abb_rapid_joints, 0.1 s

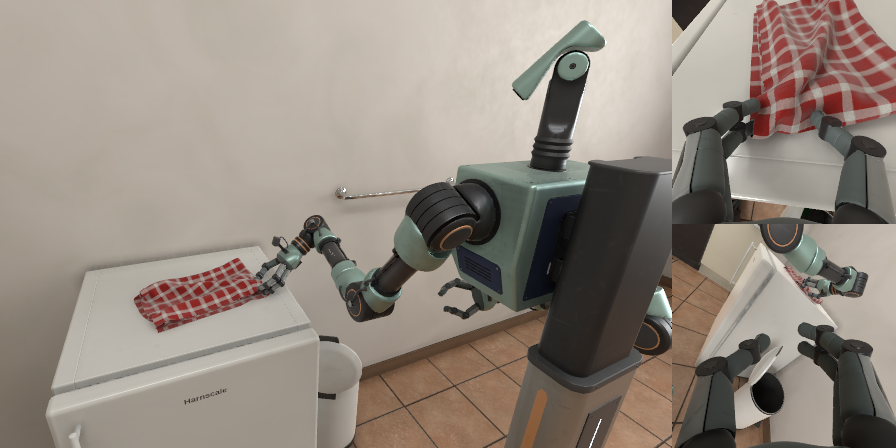R joints -39 5 122 90 -68 -50, 277 -33 845, 32 94 -12, 70 -15 70, 30, tips 0 -24 145, 12 23 147, -12 23 146. L joints 28 4 80 -53 -106 162, 531 452 869, -10 80 -59, 99 6 -9, 54, tips 0 39 146, 12 -34 147, -12 -31 144. Torso joints 659. Camera -395 687 1419, 83 -43 -35, -44 -90 4
T_ROB_R: MoveAbsJ [-39.1,5.1,122.1,89.7,-67.9,-50.2], vmax, fine, tool0;
T_ROB_R: g_MoveTo 30.1;
T_ROB_R: Set_thumb [0.0,-24.1,145.5];
T_ROB_R: Set_index [11.5,23.2,146.7];
T_ROB_R: Set_middle [-11.5,23.0,146.3];
T_ROB_L: MoveAbsJ [27.5,3.8,80.5,-53.3,-105.7,162.2], vmax, fine, tool0;
T_ROB_L: g_MoveTo 54.1;
T_ROB_L: Set_thumb [0.0,38.9,145.8];
T_ROB_L: Set_index [11.5,-34.0,146.7];
T_ROB_L: Set_middle [-11.5,-30.6,144.4];
Set_torso [658.7];

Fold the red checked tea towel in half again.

T_ROB_R: MoveAbsJ [-39.1,5.0,122.0,89.6,-67.9,-50.1], vmax, fine, tool0;
T_ROB_R: g_MoveTo 30.4;
T_ROB_R: Set_thumb [0.0,-24.3,145.9];
T_ROB_R: Set_index [11.5,24.0,145.9];
T_ROB_R: Set_middle [-11.5,22.5,146.3];
T_ROB_L: MoveAbsJ [27.7,3.8,80.1,-53.2,-105.5,162.4], vmax, fine, tool0;
T_ROB_L: g_MoveTo 53.9;
T_ROB_L: Set_thumb [0.0,39.1,145.8];
T_ROB_L: Set_index [11.5,-34.4,146.7];
T_ROB_L: Set_middle [-11.5,-29.5,146.4];
